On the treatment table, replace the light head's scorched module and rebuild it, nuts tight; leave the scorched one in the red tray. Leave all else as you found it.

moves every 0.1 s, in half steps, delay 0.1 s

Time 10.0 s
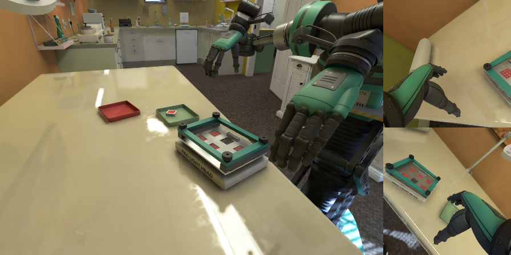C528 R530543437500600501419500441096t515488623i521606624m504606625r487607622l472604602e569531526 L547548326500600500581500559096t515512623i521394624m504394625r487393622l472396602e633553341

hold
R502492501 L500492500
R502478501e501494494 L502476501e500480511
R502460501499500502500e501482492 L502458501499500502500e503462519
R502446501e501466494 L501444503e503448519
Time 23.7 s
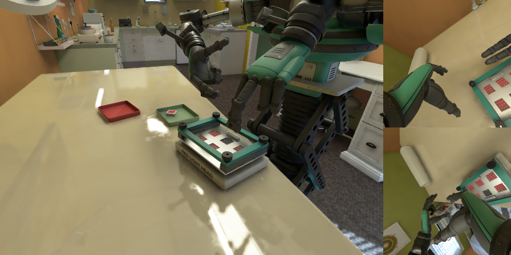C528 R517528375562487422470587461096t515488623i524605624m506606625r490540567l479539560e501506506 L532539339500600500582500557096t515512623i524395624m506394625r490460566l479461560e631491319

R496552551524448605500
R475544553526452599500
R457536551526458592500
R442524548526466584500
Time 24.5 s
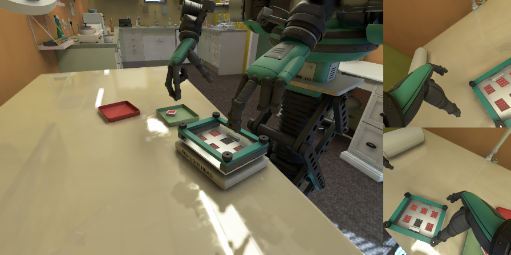C528 R499545398536591481418521447096t515488623i524605624m506606625r490540567l479539560e500494507 L532539339500600500582500557096t515512623i524395624m506394625r490460566l479461560e631491319

R448482529521490544500
R457480523516494536500
R467482519512496528500
R476486513511496520500
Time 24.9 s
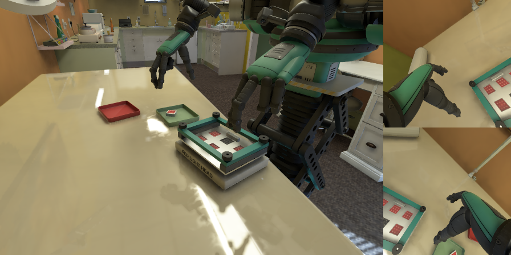C528 R487541405507600496418504443096t515488623i524605624m506606625r490540567l479539560e500491507 L532539339500600500582500557096t515512623i524395624m506394625r490460566l479461560e631492319

R487492508506498512500
R495496504
hold
hold
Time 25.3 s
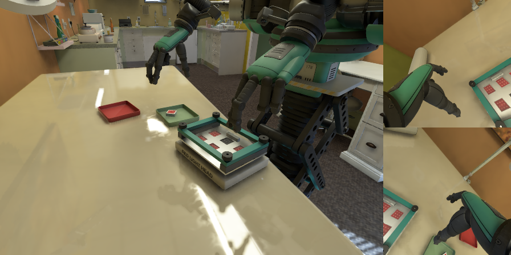C528 R484539407500600500418500442096t515488623i524605624m506606625r490540567l479539560e500490507 L532539339500600500582500557096t515512623i524395624m506394625r490460566l479461560e631492319

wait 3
R503500500
hold
hold
R503500500500508500500t500501500i500496501m500498500 Lt500498500i500504501m500502500
R506500502500516500500t500507501i500490501m500493500 Lt500493501i500510501m500507500
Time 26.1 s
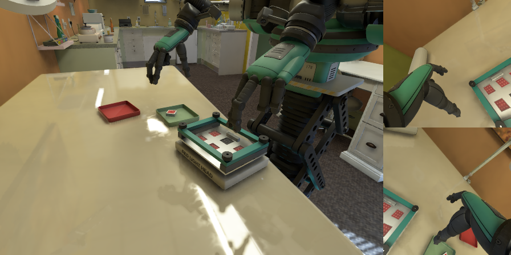C528 R485539407500600500418500442096t515488623i524605624m506606625r490540567l479539560e500490507 L532539339500600500582500557096t515512623i524395624m506394625r490460566l479461560e631492319

R513500502500532500500t500511501i500486501m500488500 Lt500489501i500514501m500512500
R519500501500548500500t500514501i500488500m500488500 Lt500486501i500512500m500512500
R526502501501566498500t500512500i500489500m500488500 Lt500487500i500511500m500512500
R530504502501580498500t500512500i500489500m500488500 Lt500488500i500511500m500512500
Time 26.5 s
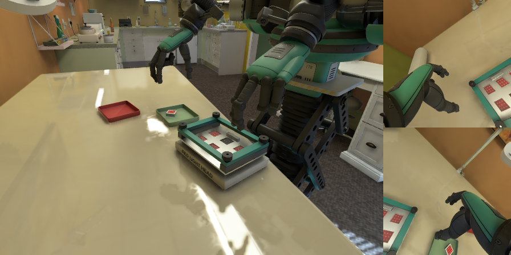C528 R487540407500600499407500463080t515499624i524591626m506595625r490540567l479539560e498490502 L532539339500600500582500557079t515501624i524409626m506405625r490460566l479461560e631492319

R537504504503594500500t500513500i500489500m500488500e488494399 Lt500487500i500511500m500512500
R539504503503602500500t500513500i500489500m500488500e495468392 Lt500487500i500511500m500512500
R541502504503606500500t500511500i500493500m500488500e505438399 L497500505500502500500t500489500i500507500m500512500
R541502504503606500500t500508500i500494500m500495500e514428410 L490502510500504500500t500492500i500506500m501505500
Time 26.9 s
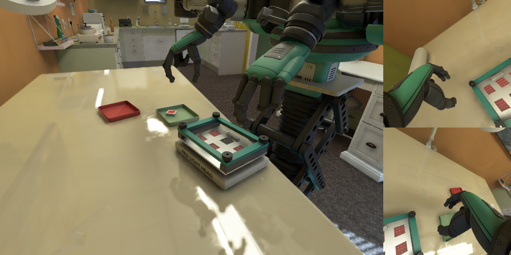C528 R495541408501600499404501528051t515514624i524578626m506581625r490540567l479539560e496488482 L532540339500600500582500557050t515486624i524422626m506419625r490460566l479461560e631492319

R540502506503606500500t500502500i500496500m500495500e522432420 L486506517502508501500t500498500i500504500m501505500e491500499
R540502506503606500500t500502500e528434432 L483510520502512501500t500501500i500501500m500501500
R540502506501608498500t501509499i499494499m500494499r500500498l500501499e532432444 L480508522500512500500t501491499i499506499m500507499r500500499l500500499
R541502504500608500500t500501500i500499500m500499500r500500499e531438459 L480506522500512500500t500499500i500501500m500501500r500500499
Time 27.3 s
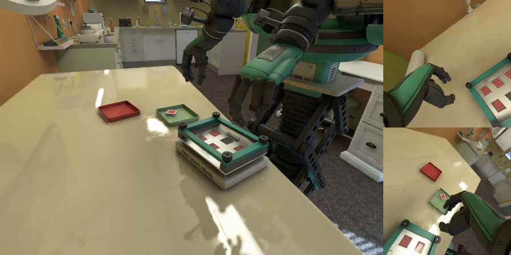C528 R504541408500600500451500587037t515520624i524572626m506573625r490540567l479539560e500474465 L529541342500600500585500553037t515480624i524428626m507427625r490460566l479461560e628492319

R541502504498608499500t499500500i500501500e516468484 L485508519500510500500t500492499i500504499m500504499
R541502504498606499500t499497500e499498504 L491506513500506500500t499503500i500498500m500498500r500500501
R537502504500600497500e490510522 L494500508i500498500r500500501
R535504502498592496500
